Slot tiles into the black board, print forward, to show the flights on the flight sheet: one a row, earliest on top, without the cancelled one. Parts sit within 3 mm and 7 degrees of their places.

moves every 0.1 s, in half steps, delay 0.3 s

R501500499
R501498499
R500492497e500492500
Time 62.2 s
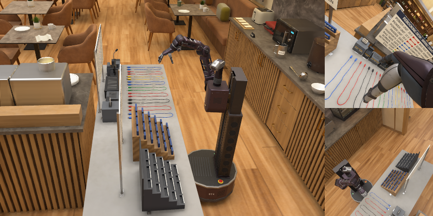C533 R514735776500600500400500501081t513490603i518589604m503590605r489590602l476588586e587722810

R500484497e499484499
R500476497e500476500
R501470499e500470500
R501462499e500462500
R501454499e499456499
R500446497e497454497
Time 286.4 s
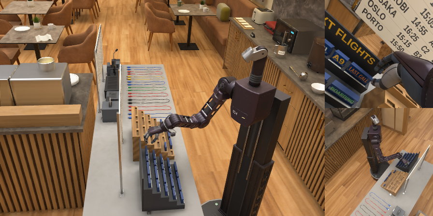C533 R492784602470595496406469486020t512523605i520556606m505556605r492534554l482533549e574775652

R507492562
R503496526
hold
hold
hold
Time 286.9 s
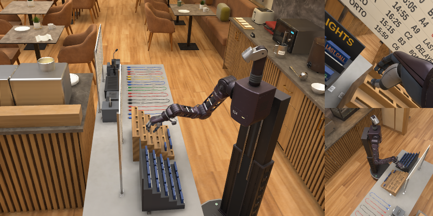C533 R494781623470595495406469486020t512523605i520556606m505556605r492534555l482533549e579772666

hold
hold
hold
hold
hold
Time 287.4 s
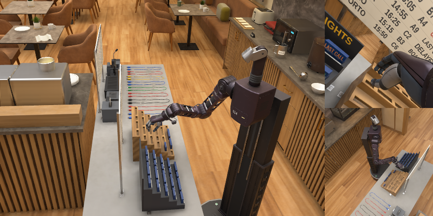C533 R494782623470595496406469486020t512523605i520556606m505556605r492534555l482533549e579772666

hold
hold
hold
hold
hold
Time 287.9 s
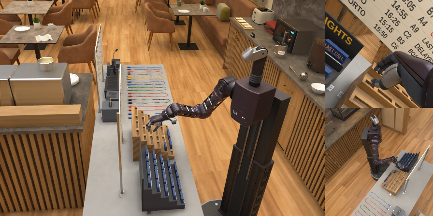C533 R494782623470595496406469486020t512523605i520556606m505556605r492534555l482533549e579772666

hold
hold
hold
hold
hold
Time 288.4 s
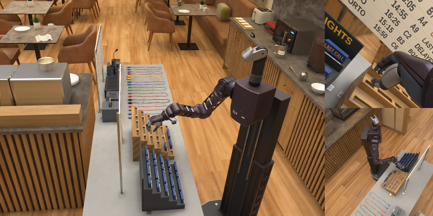C533 R494782623470595496406469486020t512523605i520556606m505556605r492534555l482533549e579772666

done
